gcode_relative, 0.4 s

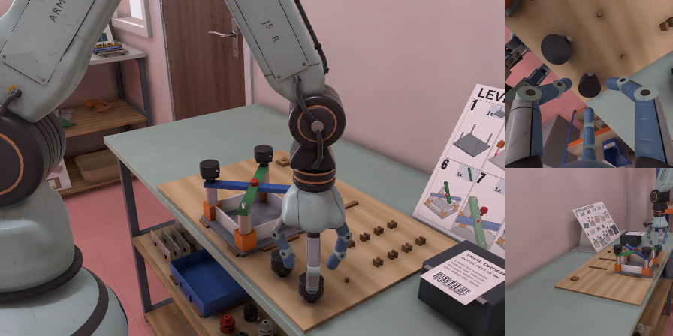R 264 -261 71, 0 0 -100, 11 -99 0, 59, tips 0 -37 147, 33 19 147, -33 19 147. Base. Camera -223 -582 517, 67 60 -42, 66 -75 -3

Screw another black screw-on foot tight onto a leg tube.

G91 G1 X1.5 Y-0.1 Z-13.6 A-0.1 B-0.5 C-0.8 S47.8
M100 (thumb) 0.0 6.9 0.0
M100 (index) -5.2 -1.9 0.1
M100 (middle) 3.7 -3.6 0.1
